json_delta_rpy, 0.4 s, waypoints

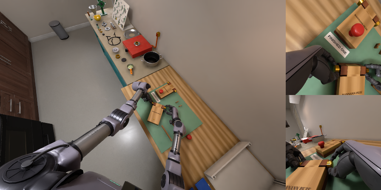R 541 -64 901, 27 74 -61, 96 -16 23, 9, tips 13 28 124, 22 60 126, 5 45 63, -12 43 56, -28 40 51. L 540 71 900, -47 -75 -47, -57 -15 81, 8, tips 15 -30 123, 22 -62 125, 5 -45 62, -12 -43 55, -28 -40 50. Base. Camera 217 23 1720, 40 17 -90, 38 -92 0

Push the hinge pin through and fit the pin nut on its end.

{"right": {"position": {"x": 1.1, "y": 2.6, "z": -2.0}, "rotation": {"roll": 0.0, "pitch": 6.5, "yaw": 0.0}, "grip": 0.00, "thumb": {"thumb_x": 1.5, "thumb_y": 6.1, "thumb_z": -1.1}, "index": {"index_x": -0.5, "index_y": -6.5, "index_z": -2.0}, "middle": {"middle_x": 0.0, "middle_y": 0.0, "middle_z": 0.8}, "ring": {"ring_x": 0.1, "ring_y": 0.1, "ring_z": 0.8}, "little": {"little_x": 0.2, "little_y": 0.1, "little_z": -0.1}}, "left": {"position": {"x": 0.0, "y": 0.2, "z": 0.0}, "rotation": {"roll": 0.2, "pitch": -9.1, "yaw": 0.0}, "grip": 0.00, "thumb": {"thumb_x": 2.8, "thumb_y": -15.0, "thumb_z": -4.8}, "index": {"index_x": -1.0, "index_y": 16.0, "index_z": -6.0}, "middle": {"middle_x": 0.0, "middle_y": -0.1, "middle_z": 0.9}, "ring": {"ring_x": 0.1, "ring_y": 0.0, "ring_z": -0.1}, "little": {"little_x": 0.2, "little_y": -0.1, "little_z": -0.1}}, "base": {"forward": 0.1, "left": 0.1, "turn_left": 0.0}}
